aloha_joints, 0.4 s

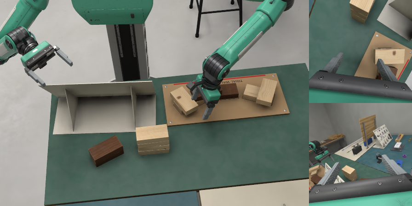R joints 18 42 -6 140 -117 52 5, 507 -163 370, 66 73 -15, 74 -67 -3, 110. L joints 97 74 -111 118 -88 62 -26, 493 335 150, 10 -26 -96, -93 -37 1, 90. Torso joints 670. Base. Camera 1536 265 1516, -61 -6 -79, -3 100 -5
[1.688, 1.284, -1.930, 2.065, -1.534, 1.085, -0.445, 0.82, 0.306, 0.737, -0.107, 2.438, -2.034, 0.904, 0.083, 1.00, 0.670, 0.000, 0.000, 0.000]

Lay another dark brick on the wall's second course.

[1.712, 1.005, -1.914, 1.922, -1.506, 1.080, -0.275, 0.82, 0.309, 0.738, -0.106, 2.439, -2.032, 0.906, 0.085, 1.00, 0.669, 0.000, 0.000, 0.000]
